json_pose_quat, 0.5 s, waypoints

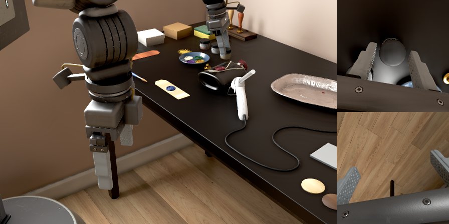R 565 -386 202, 0 0 -100, 0 100 0, 110. L 683 566 38, 25 -5 -97, -17 -98 0, 50. Camera 762 -927 614, -17 85 -50, 98 19 -2
{"right": {"position": [0.565, -0.386, 0.202], "rotation": [0.000, 0.000, 1.000, 0.000], "gripper": 0.110}, "left": {"position": [0.683, 0.566, 0.038], "rotation": [0.012, 0.988, -0.087, 0.128], "gripper": 0.050}}

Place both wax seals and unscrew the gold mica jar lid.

{"left": {"rotation": [0.011, 0.988, -0.087, 0.128], "gripper": 0.029}}
